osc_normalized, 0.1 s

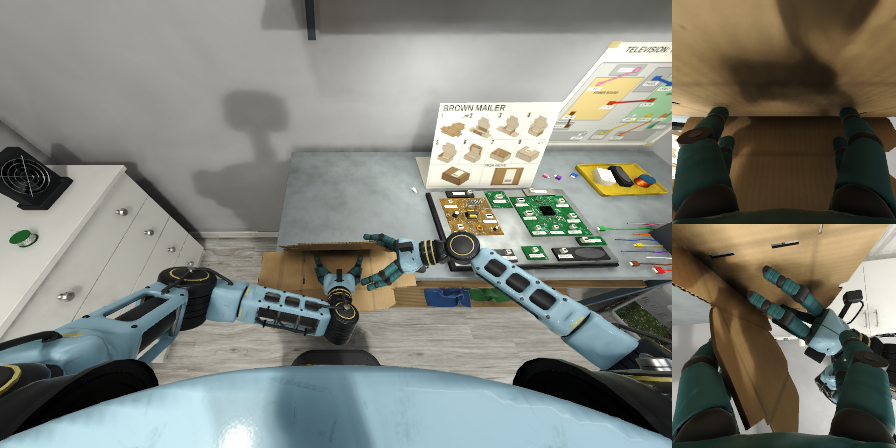R 374 -92 116, 9 87 -49, -99 12 3, 112, tips 18 -65 131, 19 66 131, -19 66 131, -19 -65 132. L 398 -9 28, 83 0 -56, 0 100 0, 112, tips 19 66 131, 19 -66 131, -19 -66 131, -19 66 131. Base. Head 0 56. Camera 122 -1 669, 56 0 -83, 0 -100 0

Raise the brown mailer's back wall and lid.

[-0.043, -0.003, -0.026, -0.026, -0.019, 0.014, -1.00, 0.000, 0.000, 0.000, 0.000, 0.000, 0.000, 0.000, 0.000, 0.000, 0.000, 0.000, 0.000, 0.000, 0.000, 0.000, 0.000, 0.000, 0.000, -1.00, 0.000, 0.000, 0.000, 0.000, 0.000, 0.000, 0.000, 0.000, 0.000, 0.000, 0.000, 0.000, 0.000, 0.000, 0.000, 0.000, 0.000]
